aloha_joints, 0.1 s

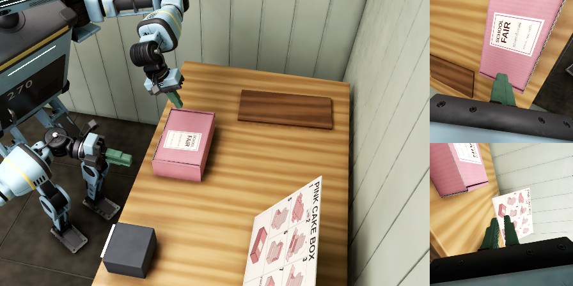R joints 82 34 -84 125 -18 -64 -11, 526 -17 148, 89 42 -17, 15 8 98, 12. L joints 121 49 -93 120 69 -92 7, 506 242 161, 36 18 -92, -82 -40 -40, 0. Torso joints 407. Base. Camera 1184 -464 1118, -39 51 -77, 80 60 -1
[2.118, 0.862, -1.629, 2.101, 1.208, -1.600, 0.121, 0.00, 1.429, 0.590, -1.465, 2.180, -0.311, -1.119, -0.187, 0.11, 0.407, 0.000, 0.000, 0.000]

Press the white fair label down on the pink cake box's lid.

[2.139, 0.985, -1.597, 2.133, 1.272, -1.608, 0.022, 0.00, 1.429, 0.590, -1.465, 2.180, -0.310, -1.120, -0.187, 0.11, 0.407, 0.000, 0.000, 0.000]
